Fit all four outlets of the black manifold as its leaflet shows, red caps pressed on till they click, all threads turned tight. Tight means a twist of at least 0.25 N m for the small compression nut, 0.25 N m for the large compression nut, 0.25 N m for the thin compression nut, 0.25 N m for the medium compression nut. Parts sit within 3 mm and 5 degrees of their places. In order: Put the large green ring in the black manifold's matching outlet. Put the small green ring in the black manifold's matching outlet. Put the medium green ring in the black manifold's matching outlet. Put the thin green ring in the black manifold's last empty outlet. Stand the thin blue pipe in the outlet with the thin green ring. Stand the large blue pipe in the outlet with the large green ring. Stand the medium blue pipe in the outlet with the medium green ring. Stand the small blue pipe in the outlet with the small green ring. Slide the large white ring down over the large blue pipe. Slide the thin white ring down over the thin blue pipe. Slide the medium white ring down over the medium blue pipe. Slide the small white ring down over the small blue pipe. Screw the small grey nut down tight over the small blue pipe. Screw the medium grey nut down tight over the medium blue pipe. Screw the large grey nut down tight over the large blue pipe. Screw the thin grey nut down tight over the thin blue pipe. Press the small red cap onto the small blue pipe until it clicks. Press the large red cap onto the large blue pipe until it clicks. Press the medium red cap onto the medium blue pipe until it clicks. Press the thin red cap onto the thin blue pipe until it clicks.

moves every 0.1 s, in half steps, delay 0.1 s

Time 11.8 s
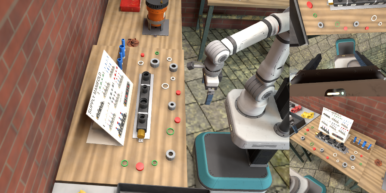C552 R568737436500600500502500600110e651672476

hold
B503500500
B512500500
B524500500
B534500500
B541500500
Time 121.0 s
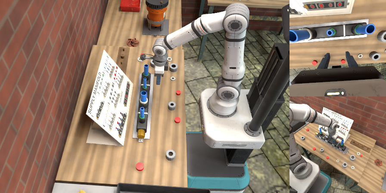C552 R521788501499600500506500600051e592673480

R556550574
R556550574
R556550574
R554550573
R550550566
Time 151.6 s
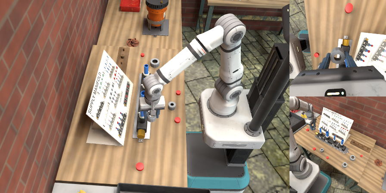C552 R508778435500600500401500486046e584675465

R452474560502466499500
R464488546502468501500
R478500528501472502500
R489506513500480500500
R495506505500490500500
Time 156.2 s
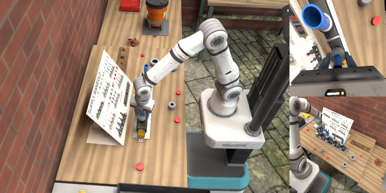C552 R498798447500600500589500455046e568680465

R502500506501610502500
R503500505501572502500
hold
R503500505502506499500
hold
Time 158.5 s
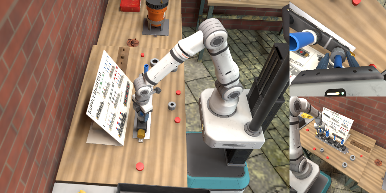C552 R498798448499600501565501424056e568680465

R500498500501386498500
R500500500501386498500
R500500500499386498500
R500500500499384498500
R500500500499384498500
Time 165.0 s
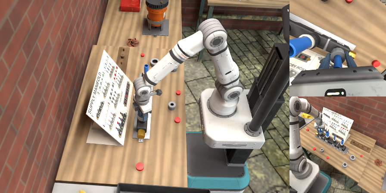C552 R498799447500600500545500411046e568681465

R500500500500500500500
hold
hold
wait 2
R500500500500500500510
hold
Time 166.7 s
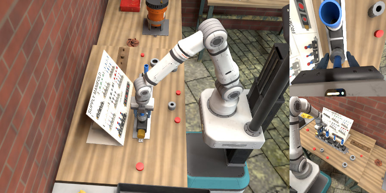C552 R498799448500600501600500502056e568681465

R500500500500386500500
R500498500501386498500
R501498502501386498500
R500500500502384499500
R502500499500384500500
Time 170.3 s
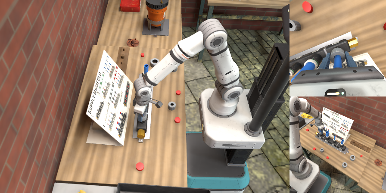C552 R498799447500600501455501411046e568681465

R500500506501616502500
R502500506499616502500
R502500506501618502500
R502500506501618502500
R502500506501616502500
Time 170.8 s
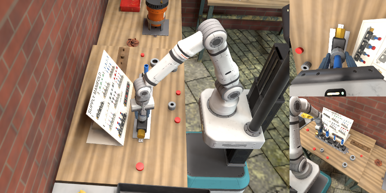C552 R498799447500600501400500494046e567681465

R502500506501616502500
R502500506501616504500
R502500506501616504500
R502500506501616502500
R503500505501616502500
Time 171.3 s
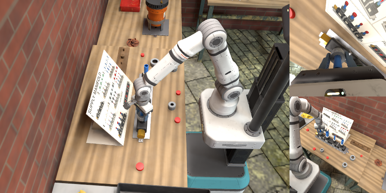C552 R498799447500600500445500583046e567681465

R503500505501618502500
R503500505500618500500
R503500505500616500500
R503500505500616500500
R503500505500616500500
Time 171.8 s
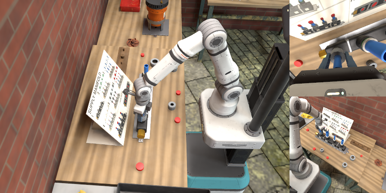C552 R498799447499600501544500590046e567681465

R503500503501616502500
R503500503501616502500
R503500503499616502500
R503500503499616502500
R501500504499618502500
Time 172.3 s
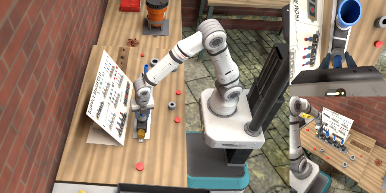C552 R498799447500600501600500507046e567681465

R501500504501618502500
R501500504501616502500
R501500504501610504500
R501498504501574504500
R501498504502532501500
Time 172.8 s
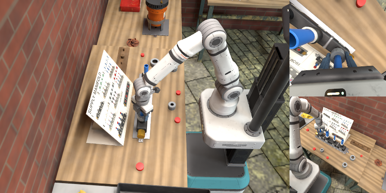C552 R498799447500600500558500418046e567681465

hold
hold
R500500500500500500500
hold
hold
hold
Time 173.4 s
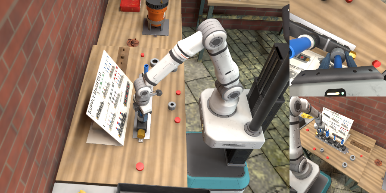C552 R498799447500600500546500411046e567681465

R500500500500500500510
R500500500500500500509
hold
hold
hold
R501498502502468499500
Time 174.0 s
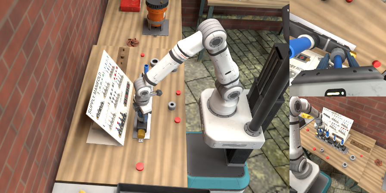C552 R498800447500600500546500411055e567681465

R501498504502424499500
R501498504502394499500
R501500502500386500500
R500500500500386500500
R500500500500386500500
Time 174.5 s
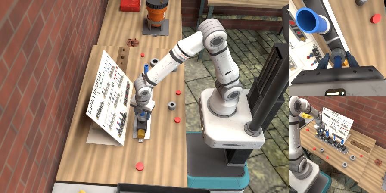C552 R498799448499600501595501469055e567681465

R500500500501386498500
R500500500501386498500
R500500500501386498500
R500498500500386500500
R500498500500386500500
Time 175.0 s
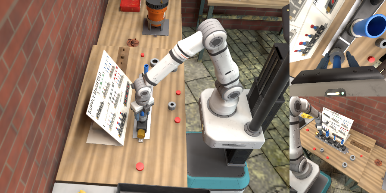C552 R498799448500600501575500566055e567681465

R500500500501386498500
R500500500501386498500
R500500500499384498500
R501500502500386500500
R501500502502386499500
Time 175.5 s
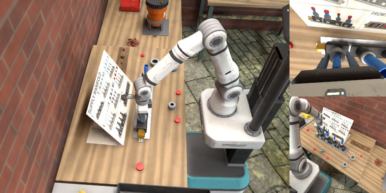C552 R498799448500600500481499598055e567681465

R500500500502386499500
R500500500501386498500
R502500499499418498500
R500500500500464500500
R500498500
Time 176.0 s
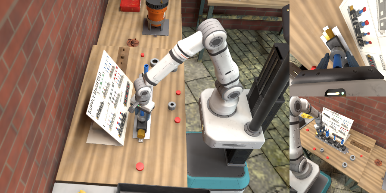C552 R498799448500600501412499548055e567681465

R500498500500500500500
hold
R500500500500500500486
hold
hold
hold
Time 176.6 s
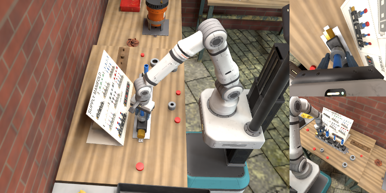C552 R498799448499600501412499547047e567681465

R500500500500502500500
R500500500500532500500
R500500500501576502495
R498500501501604502500
R498500501499612502500
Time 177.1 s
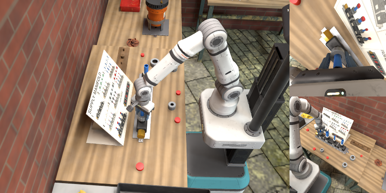C552 R499799448500600501427499568046e567681465

R499500502499612502500
R497500503501612502500
R497500505501612502500
R497500505501612502500
R498500507501612502500
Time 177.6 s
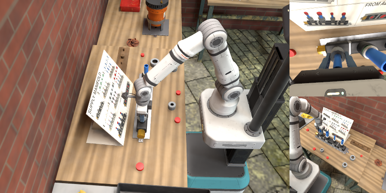C552 R499799447500600501519499598046e567681465

R498500507501612504500
R498500509501600504500
R498500509501582502500
R498500509501570502500
R501500510501568502500
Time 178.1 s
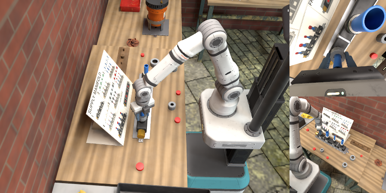C552 R499800447500600501590500544046e567681465

R501500510501568502500
R501500510501566502500
R502500508501568502500
R500500500500488500500
hold
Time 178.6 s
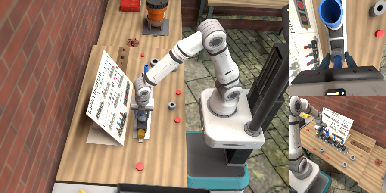C552 R498800448500600501599500486047e567681465

hold
R501500496
hold
R501500496500500500500
R501500496500510500500
R501500496500520500500
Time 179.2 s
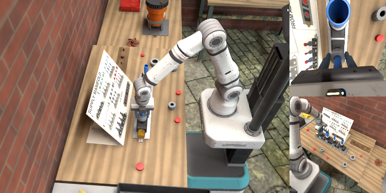C552 R498800448500600501600500501046e567681465

R501500496500516500500
hold
hold
R501500496498512501500
R501500496498522501500
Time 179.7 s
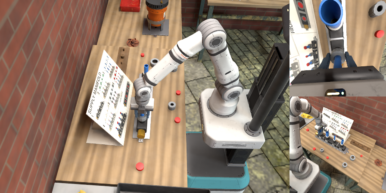C552 R498800448500600501600500492046e567681465

R501500496500518500500
R499500498500508500500
hold
hold
R499500498500500500490
hold
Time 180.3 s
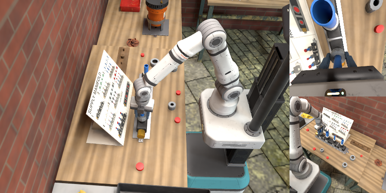C552 R498800447500600501598500482046e567681465

hold
hold
R499500498498508501500
R499500498498518501500
R499500498500522500500
R500500500
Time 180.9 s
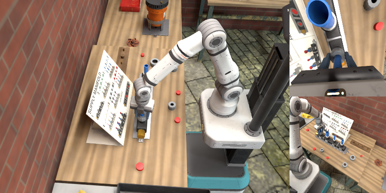C552 R498800447500600500597500475046e567681465

hold
hold
R501500502500502500518
hold
hold
hold
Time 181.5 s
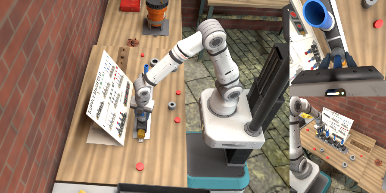C552 R498800447500600500596500472051e567681465

hold
hold
R500492500
R500478500
R500460500500496500500
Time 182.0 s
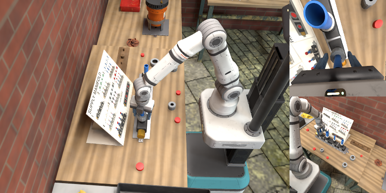C552 R498799447500600500596500472063e567681465

R500442500500486500500
R500428500500476500500
R500422500500470500500
R505424513500466500500
R517430535500466500500
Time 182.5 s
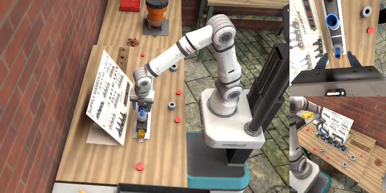C552 R498782447500600500599500490063e575677467

R528448561500466500500
R538478581500466500500
R542504590502466499500
R542516590502466499500
R542522590500466500500
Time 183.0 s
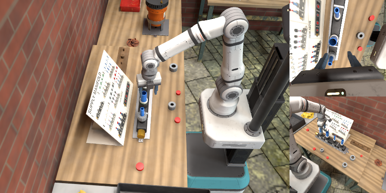C552 R507774466499600500598501521063e589673473

R542524590500466500500
R542526590502464499500
R541524588502464499500
R541526588502466499500
R542526590502466499500
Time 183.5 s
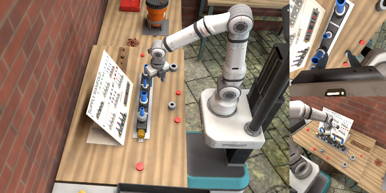C552 R518781490499600499586501551063e595672477

R542526590502466499500
R540526591501466498500
R540524591501464498500
R540526591502464499500
R542526590502466499500
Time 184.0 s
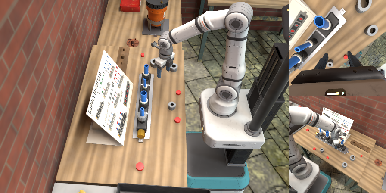C552 R528787514500600499566501575063e595673481

R542526590502466499500
R540526591502466499500
R540528591502466499500
R540532589502464499500
R539538587502464499500
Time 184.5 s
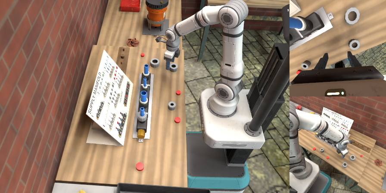C552 R539794537499600499540501592063e592674490

R534542576502468499500
R526546559500472500500
R516544539499480498500
R507536521501490498500
R502522508
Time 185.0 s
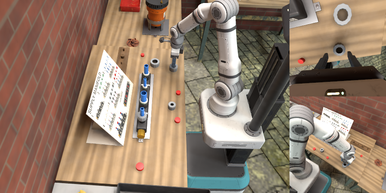C552 R546806553500600499517501599063e586678503

hold
R500502500
hold
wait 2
R500516500
R501534502
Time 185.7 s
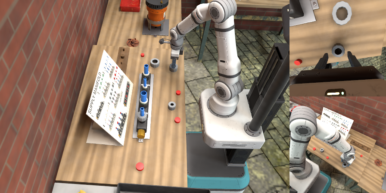C552 R547808553500600500516500599063e584679506

R499544502
R500542500
R500534500
R500526500
hold
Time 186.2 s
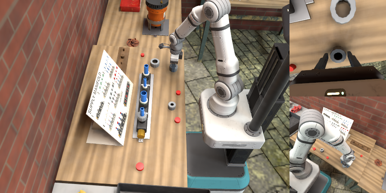C552 R546817554500600500516500599063e580683512

R500504500
hold
R500500500
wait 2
R500498500501500502482
hold
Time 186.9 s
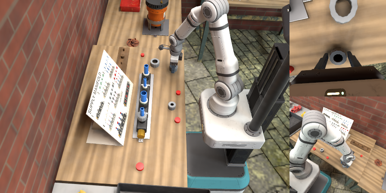C552 R546819554500600500516500599063e579684513

R500500500500500500500
hold
hold
R500500500500500500494
R500488500500494500500
R497466497500484500500
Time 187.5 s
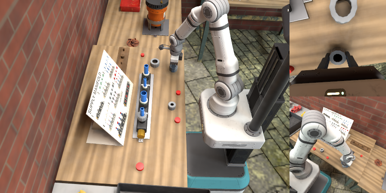C552 R546819554500600500516500599051e579684513

R485440489500474500500
R467420477500466500500
R452414467500462500500
R442418459500462500500
R434424453500462500500
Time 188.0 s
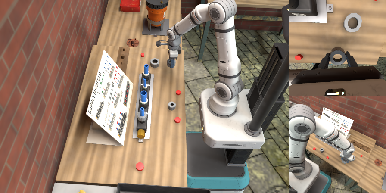C552 R540803549500600500492500600051e584678501

R431428450500460500500
R429432448498460501500
R429434448498462501500
R427436449498462501500
R426438447500462500500
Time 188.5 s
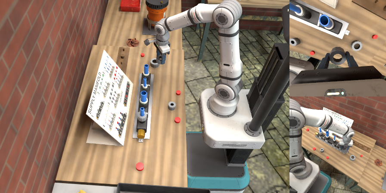C552 R522784536500600500457500590051e586675491

R427448449500462500500
R432466452500462500500
R447488462498464501500
R470510479498468501500
R488518493499478502500
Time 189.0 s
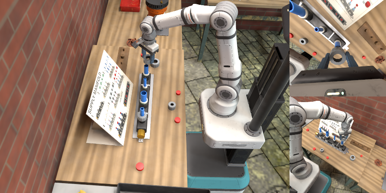C552 R505773523500600500429500570051e581676488

hold
hold
hold
hold
hold
R502520499
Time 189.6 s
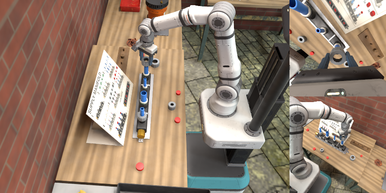C552 R503775522499600500422500563051e580676488

R504540499
R504548499
R502544499
R502536499
R500530500
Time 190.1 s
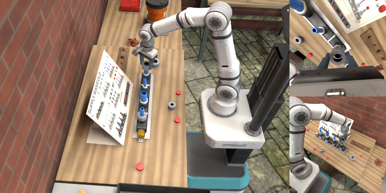C552 R504784522499600500422500563051e577678490

R500538500
R500550500
R500548500
R500536500
R502518499
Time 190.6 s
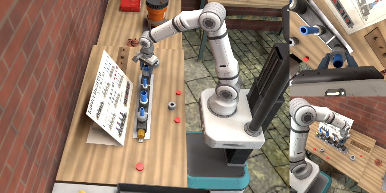C552 R504795522499600500422500563051e571680492

hold
hold
hold
hold
R504500499499546498500
R504500499499594498500
